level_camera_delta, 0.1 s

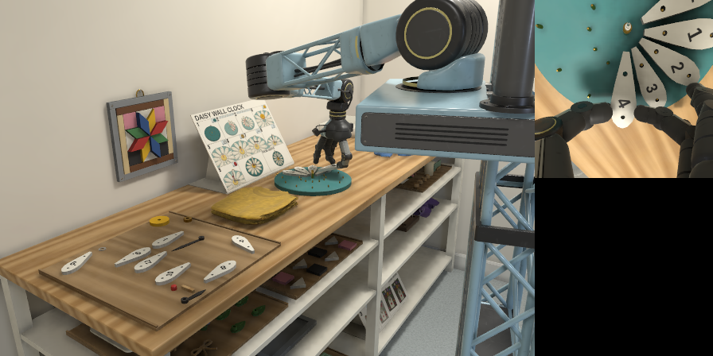R 238 530 1707, -1 100 2, -41 -2 91, 27, tips 0 -27 158, 30 95 176, 0 23 160, -30 95 176. Base. Camera 583, -1 32 95, 100 3 0

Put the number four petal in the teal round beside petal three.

R498503499502501500485t500509496i500501500m500484492r500500500 B500500500
